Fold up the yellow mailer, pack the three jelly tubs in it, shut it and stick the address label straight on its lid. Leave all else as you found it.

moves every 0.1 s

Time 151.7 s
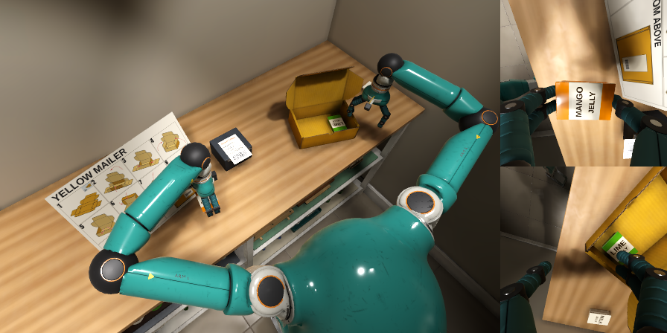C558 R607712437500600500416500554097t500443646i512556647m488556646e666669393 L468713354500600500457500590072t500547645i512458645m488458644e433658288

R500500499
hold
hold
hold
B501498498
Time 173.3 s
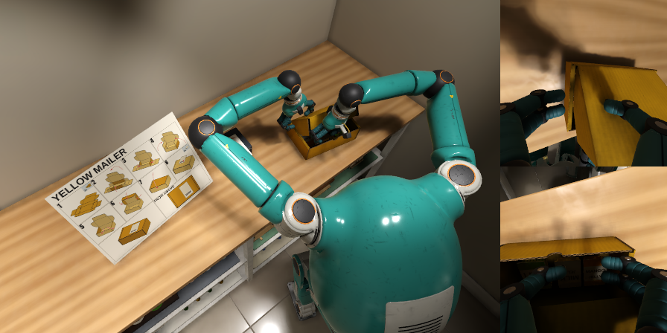C558 R570723424486598511411492455045t500469630i512530630m488530632e651671435 L546714435526595519583468546050t500535630i512468631m488468632e472661377

R498496509508504507500 L502514494t500497502
R499496504505503505500 L502515492t500497502
R500496500504503504500m500500499 L503518490t500496502
R500496497 L503520489
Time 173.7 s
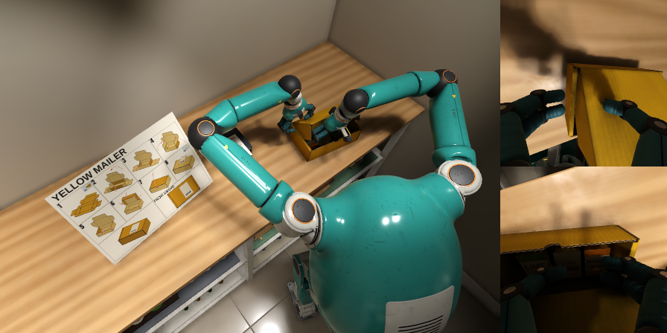C558 R570723424482596519410492456044t500469630i512530630m488529631e653670434 L546718433526595518583468546049t500534630i512468631m488468632e471662377

R504494495m500501499 L503521490
R510488494496501500500 L502524489t500497502
R516481493492501498500 L502528488
R519477494489501497500m500502500 L501531488
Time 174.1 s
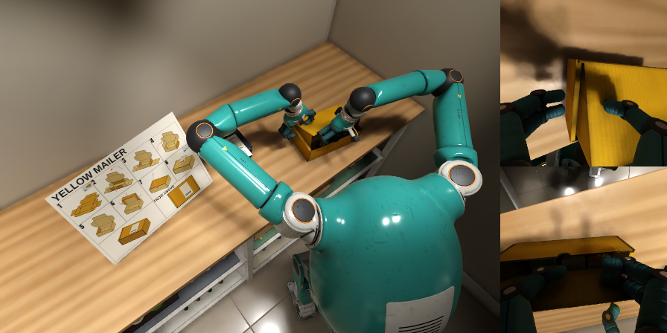C558 R576719419485598512411492455045t500469630i512530630m488530630e656668434 L547723431527594520583466545050t500535629i512468631m488468632e470664377

R516479497490501498500m500502500 L501530490t500495504
R507486502494502500500 L500525492t500494504
R501495502 Lt500494502
hold
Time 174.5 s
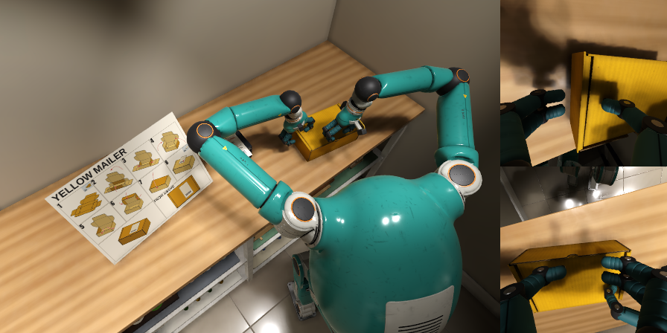C558 R579714419486599505411490456045t500469630i512530630m488531630e659667433 L548729429526595518584469545047t500532632i512468631m488468632e470666377

Rm500499500
R500500500t500499501i500501502m500501502 Lt500497500
Rt500491508i500510509m500509509
Rt500477516i500525516m500525516 Lt500498500
Rt500464514i500536514m500536514
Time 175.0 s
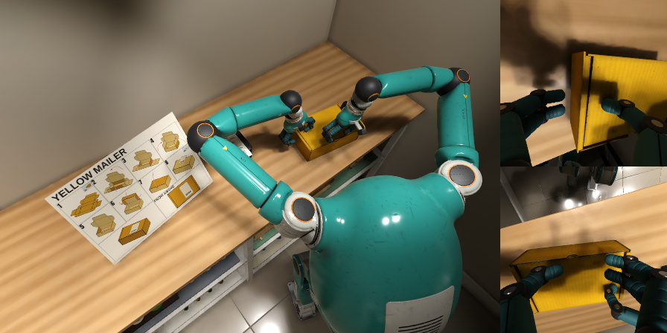C558 R579714419486599505410490457056t500464635i512536636m488537636e660667433 L548729429526595518584469545047t500532632i512468631m488468632e470666378

Rt500466507i500532507m500532507 Lt500498500
Lt500499500
Ri500508499m500507499
Rm500502500
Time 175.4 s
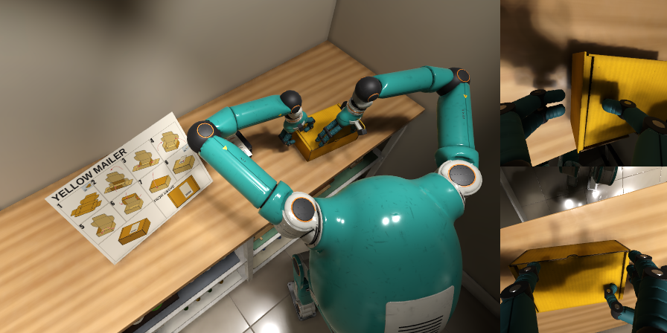C558 R579714419486599505410489457126t500426646i512573647m488573647e660667433 L547729429525595518584469545048t500533631i512468631m488468632e470666378

Rt500499500i500501500
R500496500t500508500i500492500m500492500 L498499498e501495499
R500487500t500512500i500487500m500488500 L495488496
R500484500m500489500 L493478496t500499500
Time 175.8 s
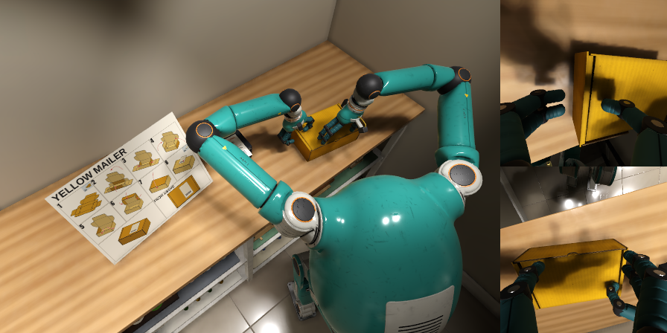C558 R579711419486599505410489457113t500435646i512564647m488564647e660666432 L546726427525595517584470545047t500532631i512468631m488468632e470664376

R500490500t500508499i500489499m500490499 L493474496t500501499
Rt500507500i500488500m500489500 L487475490
Rt500506500i500488500m500489500 L476478476
Rt500506500i500487500m500488500 L467481465
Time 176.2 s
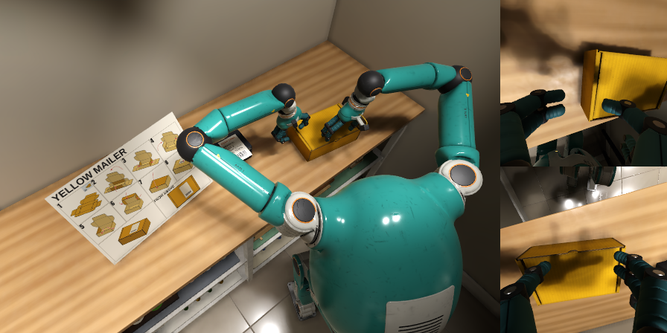C558 R579709419486599505410489457094t500442646i512552647m488553647e659664432 L540717422525595517584470545048t500533631i512468631m488468632e465661368

Rt500507500i500488500m500488500 L464482461
Rt500507500i500488500m500489500 L464483461
Rt500508500i500488500m500488500 L465483461
Rt500509500i500488500m500488500 L465482461
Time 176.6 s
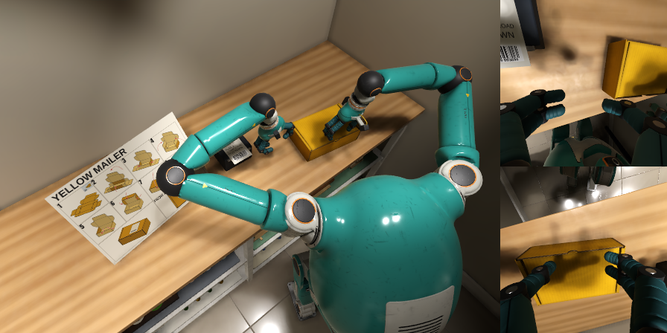C558 R579709419486599505410489457069t500451646i512536647m488538647e659664432 L523708403525595518584470545048t500533631i512468631m488468632e456661344

Rt500509500i500488500m500488500 L464482461
Rt500509500i500488500m500488500 L464482461
Rt500510500i500495500m500493500 L465482461e500514446
Rt500512500i500495500m500494500 L472486469
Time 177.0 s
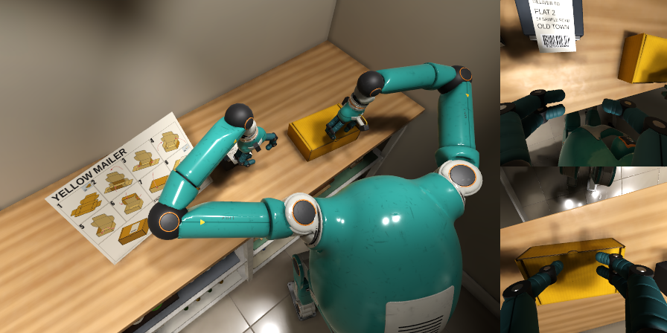C558 R579709419486599505410489457046t500463646i512525647m488526647e659665432 L508700386525595518584470545048t500533631i512468631m488468632e455666318

Rt500512500m500496500 L485493484
Ri500499500m500499500
Rt500507498i500493499m500493498
Rt500503499i500499500m500499500
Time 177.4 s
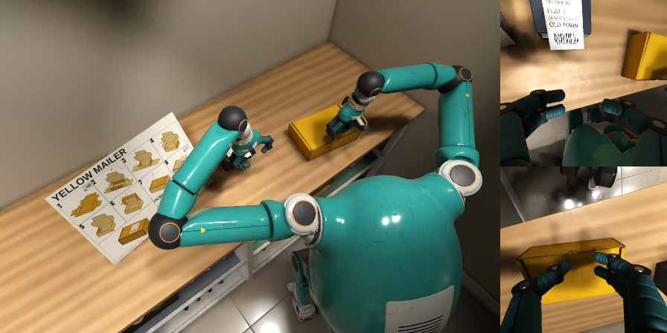C558 R579709419486599505410489457031t500474645i512521646m488521646e659665432 L506699384525595517584470545048t500533631i512468631m488468632e455668313

Rt500508498i500495499m500495499
Rt500501501i500502501m500502501
Rt500504499i500497499m500497499 B497503500
Rt500499501i500503501m500502501 B491508500
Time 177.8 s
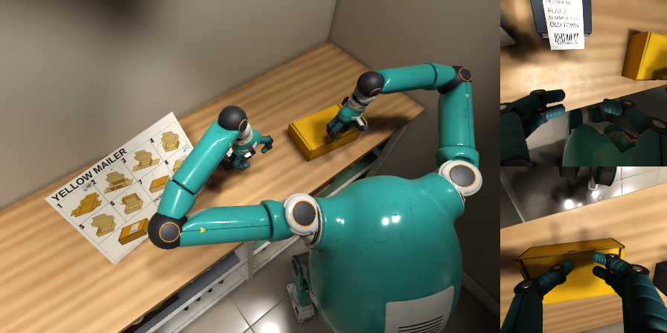C558 R579710418486599505410489457026t500477645i512520646m488520646e659665432 L505699383525595517584470545048t500533631i512468631m488468632e455668313

Ri500502500m500502500 B484513500
B477518501
B471524501
B466528501
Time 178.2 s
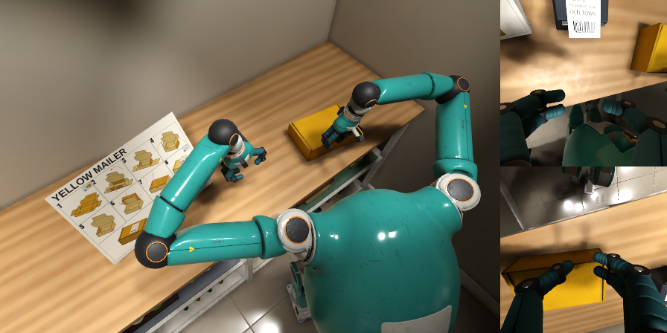C558 R573709408486599505410489457029t500476645i512522646m488522646e654665421 L500699373525595517584470545048t500533631i512468631m488468632e449668302

B461531500
B458534501
B457535501
B456536501
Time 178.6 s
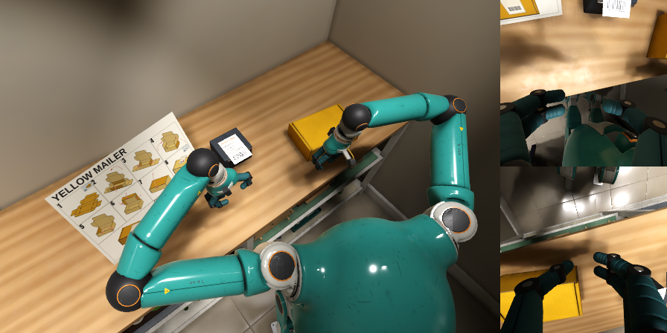C558 R562709384486599505411489457029t500476645i512522646m488523646e643665401 L488699349525595517584470546048t500533631i512468631m488468632e440668281

B456536501
B458535501
B460532501
B464529500
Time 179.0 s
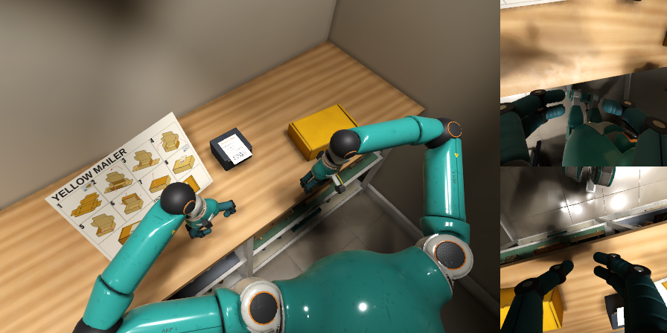C558 R551709363486599505411490456029t500476645i512522646m488523646e633665380 L478699328525595517584470546048t500533631i512468631m488468632e429668259

B469526500
B474522501
B480516501
B486511500
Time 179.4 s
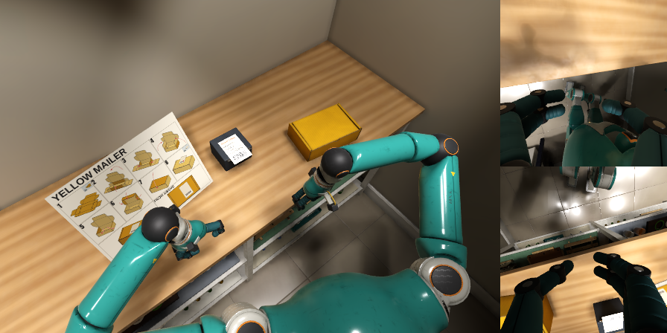C558 R545709351486599505411490456029t500476645i512522646m488523646e626665366 L472699315525595517584470546048t500533631i512468631m488468632e422668245

hold
hold
hold
hold
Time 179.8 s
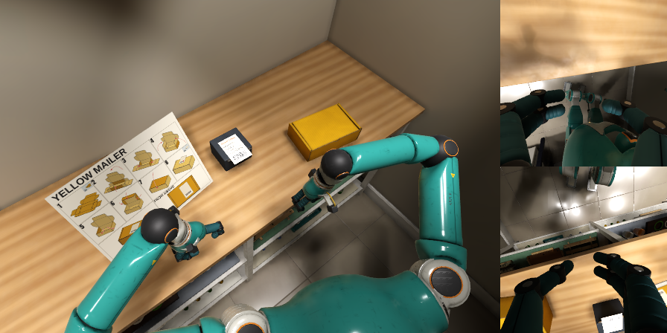C558 R545710351486599505411489456029t500476645i512522646m488523646e625665364 L472699315525595517584470546048t500533631i512468631m488468632e422668244

hold
hold
hold
R489500511504511507500
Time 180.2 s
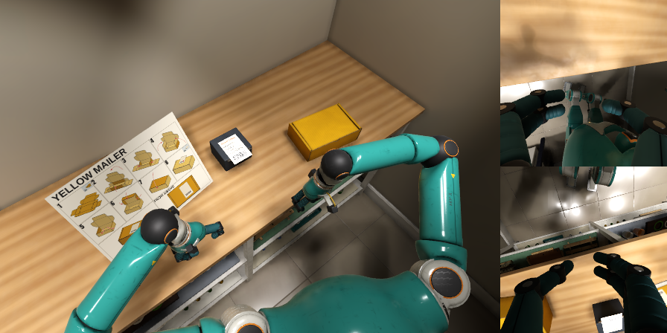C558 R544709351485599506410489458029t500476645i512522646m488523646e625665364 L472699315525595517584470546048t500533631i512468631m488468632e422668244

R477500521507522514500
R472500525509526516500
R472500525509526517500
R472500525509526517500
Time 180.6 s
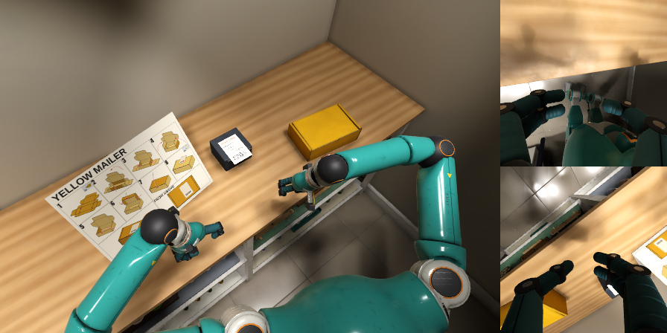C558 R532709362468591527405469491029t500476645i512522646m488523646e623665365 L472699315525595517584470546048t500533631i512468631m488468632e422668244

R472501525508525518500
R472500525508524519500
R472501525507523521500e486510504
R472501525505522523500e485514504
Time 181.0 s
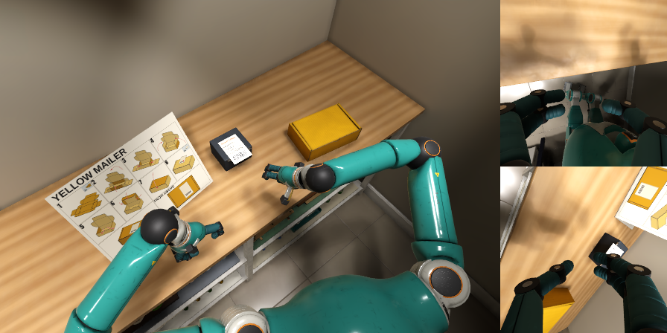C558 R519709374457576549420443519029t500476645i512522646m488523646e617669366 L472699315525595517584470546048t500533631i512468631m488468632e422667244

R472501526504520525500e486520505
R472501526504519526500e484525504
R472501526505519527500e482528504
R472501526505519527500e476529502
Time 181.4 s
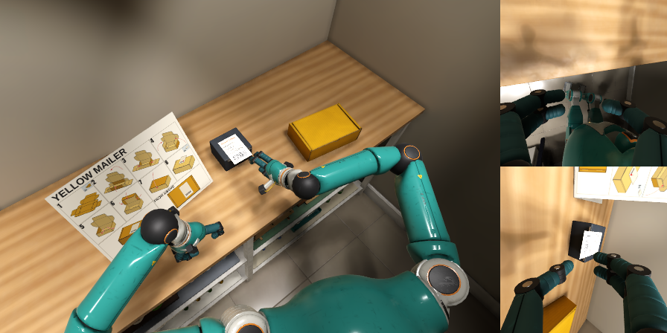C558 R507709385449554567455417533029t500476645i512522646m488523646e610679368 L472699315525595517584470546048t500533631i512468631m488468632e422668244

R473501523504517525500
R483501514502511515500
R495500505501504506500
hold
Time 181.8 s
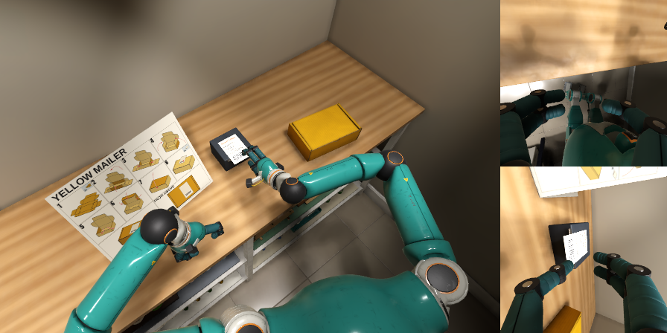C558 R501709390449542575477409535029t500476645i512522646m488523646e603687368 L471699315525595517584470546048t500533631i512468631m488468632e422667244

hold
Lt500501500i500499501
Lt500505505i500494506m500495505
Lt500516513i500482514m500482513
Lt500529515i500468515m500468515
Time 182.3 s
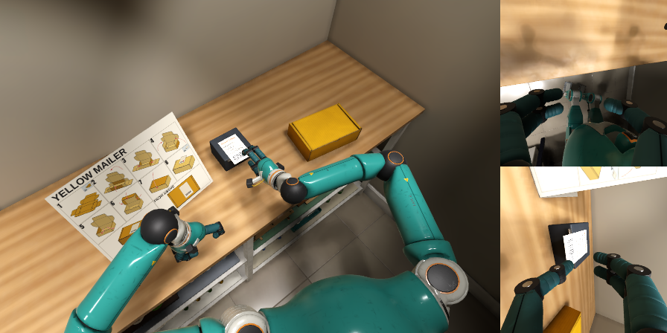C558 R501709390449542575476409535029t500476645i512522646m488523646e603687368 L472699315525595517584470546061t500539636i512461638m488461638e422667244

Lt500534509i500466509m500466509
Lt500525503
Lt500514499i500489499m500489499
Lm500496500
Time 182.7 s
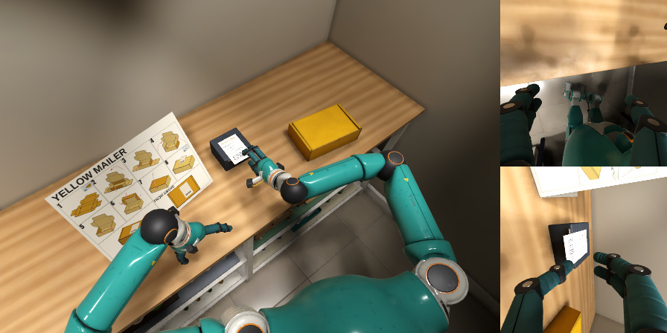C558 R501709390449542575476409535029t500476645i512522646m488523646e603687368 L472699315525595517584470546126t500574646i512427646m488427646e422667244

Li500499500
R499502501501500500500 Lt500496500i500505500m500505500
R498511504504500502500t500504499i500497500m500498500 Lt500487500i500513500m500513500
R497521506506500504500t500501500i500499500m500499500
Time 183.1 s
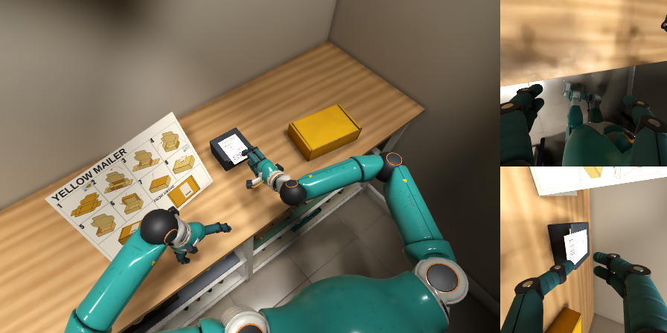C558 R500712392448538576478408532027t500478645i512521646m488522646e603689368 L472699315525595517584470546114t500566646i512435647m488435647e422667244

R496525507508500505500t500505498i500497499m500497499 Lt500490500i500512500m500511500
R496525507508500506500t500499500i500501500m500499500e499524498 Lt500493500i500512500m500511500
R495521507507499505500i500501500e499519498 Lt500495500i500512500m500512500
R495516508506499504500t500498501e498515498 Lt500495500i500512500m500511500
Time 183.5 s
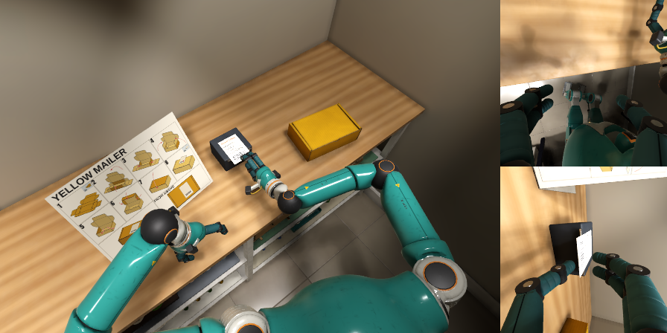C558 R498721395445526579485403521026t500478645i512521646m488521646e603698368 L472699315525595517584470546091t500557646i512449647m488448647e422668244

R494510509504500503500 Lt500494500i500512500m500511500
R494506510502500502500 Lt500493500i500512500m500512500
R493502511502500501500 Lt500491500i500512500m500512500
R493502510 Lt500491500i500512500m500512500
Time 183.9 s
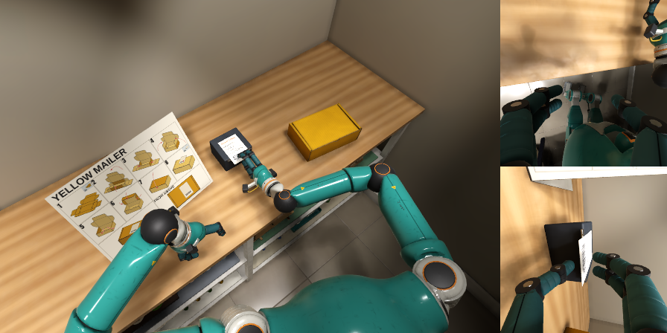C558 R495723399445521580488402518026t500478645i512521646m488521646e601702367 L472699315525595517584470546069t500549646i512463647m488461647e422668244

R495501506 Lt500491500i500512500m500512500
Lt500491500i500512500m500512500
Lt500491500i500512500m500512500
Rt500504500i500497500m500497500 Lt500488500i500512500m500513500
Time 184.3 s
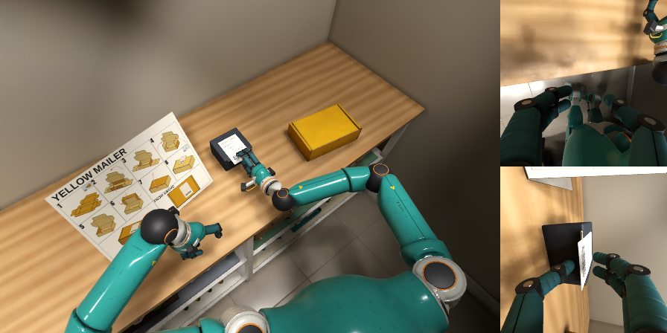C558 R495724400445521580488402518026t500478645i512521646m488521646e600702367 L472699315525595517584470546045t500538646i512477647m488475647e422668244

Ri500496500m500496500 Lt500488500i500512500m500513500
Rt500505500m500496500 Lt500488500i500505500m500507500
Rt500505500i500496500m500496500 Lt500487500i500505500m500506500
Rt500505500i500496500m500496500 Lt500487500i500503500
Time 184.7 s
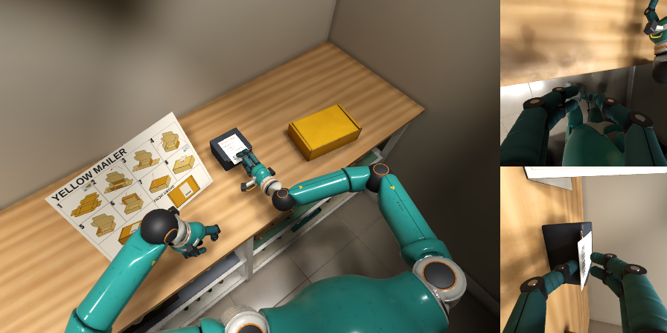C558 R495724400445521580488402518016t500484645i512517646m488516646e600702367 L472699315525595517584470546020t500523646i512485647m488485647e422668244

Rt500505500i500496500m500496500 Lt500498499m500502499
Rt500505500i500496500m500496500 Lt500495498i500506498m500506498
Rt500505500i500496500m500496500 Lt500498499i500501499m500501499
Rt500505500i500496500m500496500 Lt500492499i500504499m500504499
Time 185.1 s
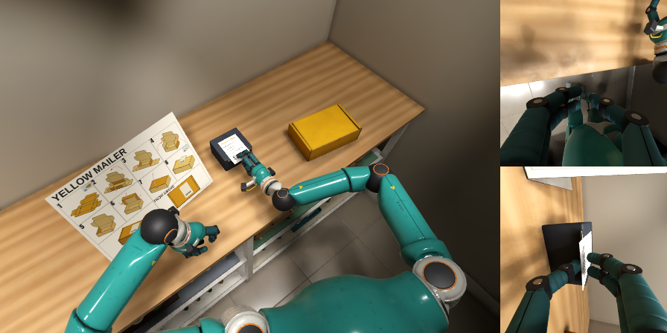C558 R495724400445521580488402518005t500490645i512512646m488512646e600702367 L472699315525595517584470546011t500517645i512489646m488489646e422668244

Rt500505500i500496500m500496500 Lt500489497i500505498m500506498
Rt500504500i500496500m500496500 Lt500488496i500508497m500508497
Ri500496500m500496500 Lt500502501i500498501m500498501
Ri500496500m500501500 Lt500505503i500494502m500494502
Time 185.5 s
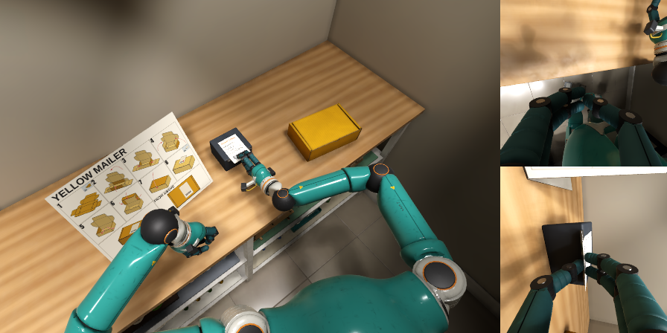C558 R495724400445521580488402518000t500493646i512509647m488509647e600702367 L472699315525595517584470546000t500508642i512494644m488494644e422668244

Rt500504498i500497499m500497499
Rt500509495i500494497m500493497
Rt500513493i500492495m500490495
Ri500491496
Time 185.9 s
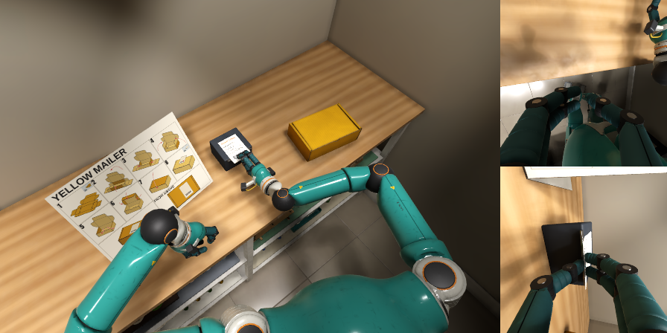C558 R494724401445521580488402517000t500494645i512508646m488508646e600702367 L471699315525595517584470546008t500513645i512488646m488488646e422668244

hold
Rm500491496
hold
Rt500511495
R501500499
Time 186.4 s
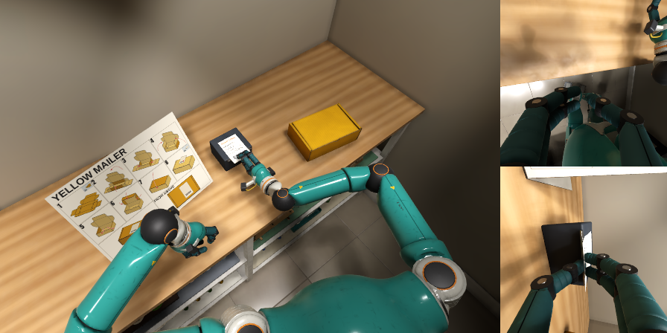C558 R494724401445521580488402517000t500495645i512508646m488508646e600702367 L472699315525595517584470546009t500514645i512488646m488488646e422668244

R502495497
R504490494i500491496
R505486492e504491502
R505486493e504490502
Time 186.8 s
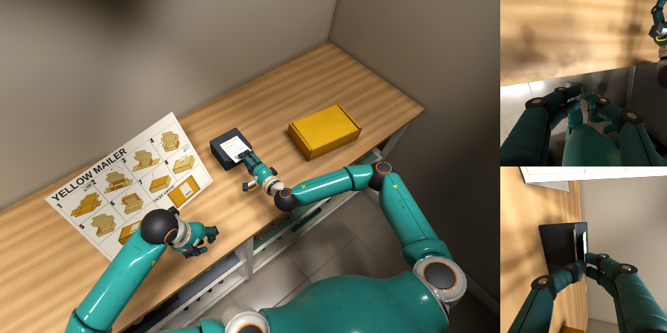C558 R496720399445521580488402518000t500495645i512508646m488508646e601700367 L472699315525595517584470546009t500514645i512488646m488488646e422668244

R504487493e502492501
R505488494e503493501
R505487494e503492501
R505486494e503492501
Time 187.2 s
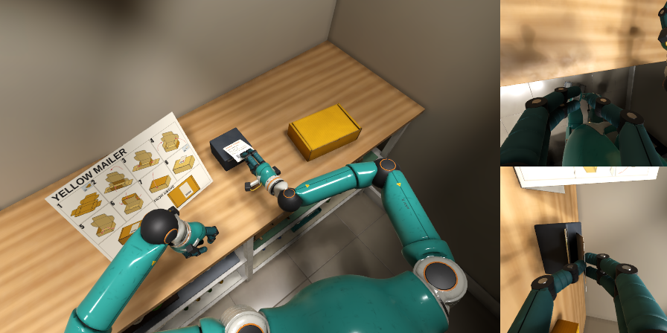C558 R498714395445521580488402517000t500495645i512508646m488508646e603697368 L472699315525595517584470546009t500514645i512488646m488488646e422667244

R504484493e502490501
R504482494499500499500e501488501
R504477495497500498500e501481501
R505471496495500497500
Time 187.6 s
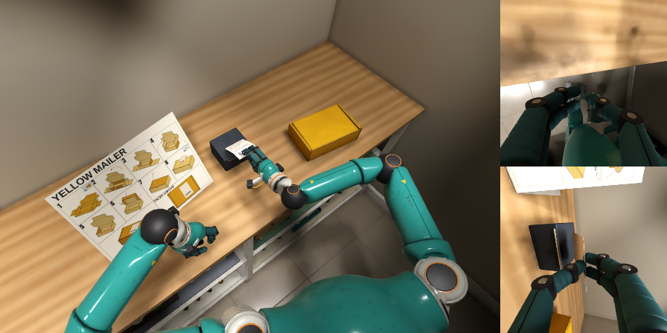C558 R500705393445525580486403520000t500495645i512508646m488508646e604691368 L472699315525595517584470546009t500514645i512488646m488488646e422668244

R513463498496499497500
R523456501498498498500e526469500
R529452501499497499500e534467498
R529451501499497500500e534471496
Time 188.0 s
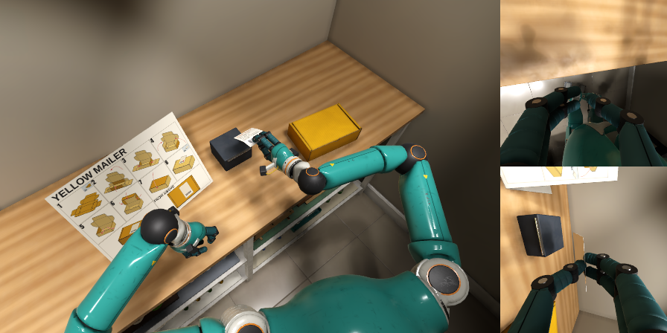C558 R510686393443529577483404523000t500495645i512508646m488508646e613678368 L472699315525595517584470546009t500514645i512488646m488488646e422668244

R528453502499498500500e532472493
R528453502499498499500
R529452502499497499500
R527455502499497499500
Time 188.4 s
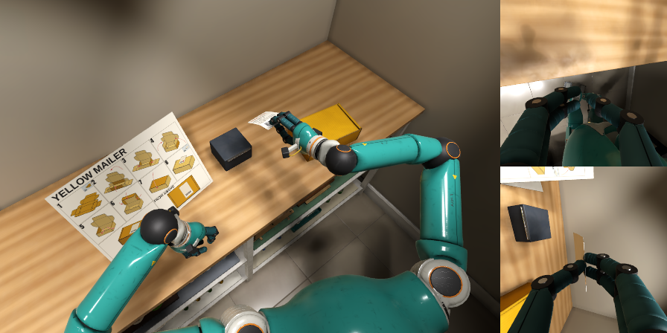C558 R522665393440531574481405524000t500495645i512508646m488508646e627667365 L472699315525595517584470546009t500514645i512488646m488488646e422667244

R517472501
hold
R500500501
hold
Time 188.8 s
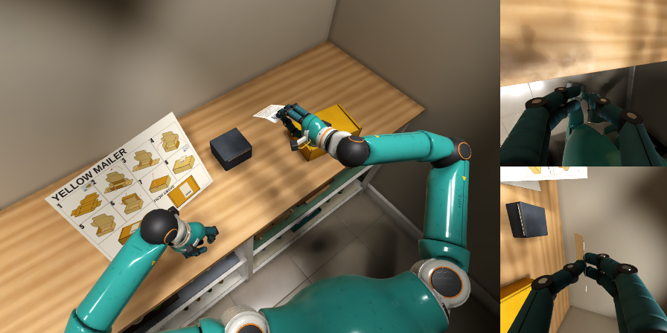C558 R525661393440531574480405524000t500495645i512508646m488508646e632664363 L471699315525595517584470546009t500514645i512488646m488488646e422667244

hold
hold
B502498498
B506493494
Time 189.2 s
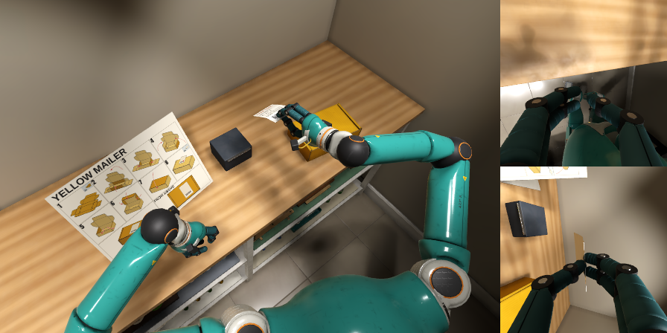C558 R526661393440531574480405524000t500495645i512508646m488508646e632664363 L472699315525595517584470546009t500514645i512488646m488488646e422667244

B513486487
B519479480
B524473474
B527468471
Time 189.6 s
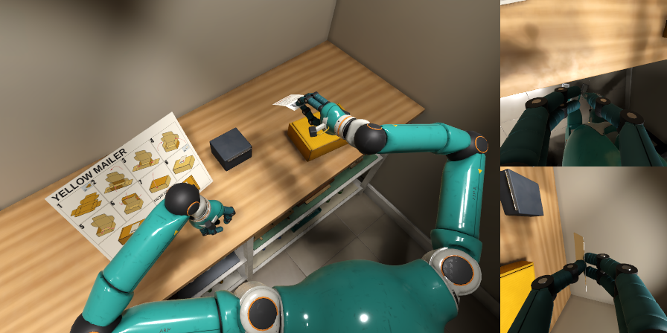C558 R543661407445531578482405525000t500495645i512508646m488508646e644664368 L484699332526595515587470540009t500514645i512488646m488488646e428667261

B529466469
B529466468
B528467469
B526470472
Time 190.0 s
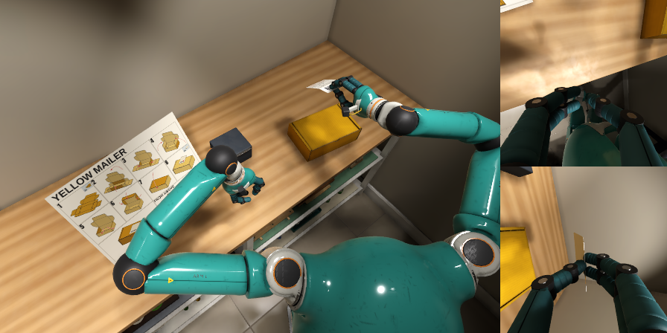C558 R569661423453531582484405527000t500495645i512508646m488508646e667664375 L504699354527595513590470532009t500514645i512488646m488488646e441667289

B522475477
B516482483
Ri500490495m500491497 B510489489
hold
